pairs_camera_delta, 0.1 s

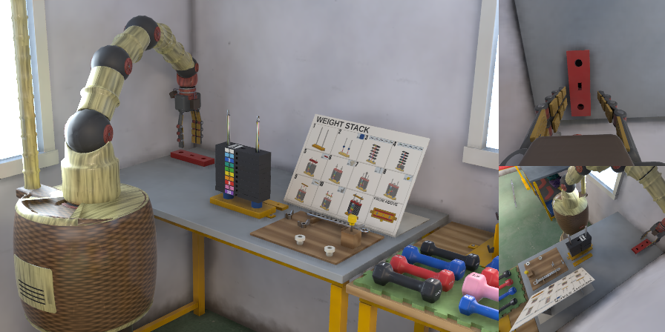R -226 -96 2806, 1 96 29, -66 22 -72, 68. Base. Camera 1562, 1 -95 -30

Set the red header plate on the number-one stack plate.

position x=-3 y=+16 z=+11 rotation rx=+0.7 ry=+0.0 rz=+0.1
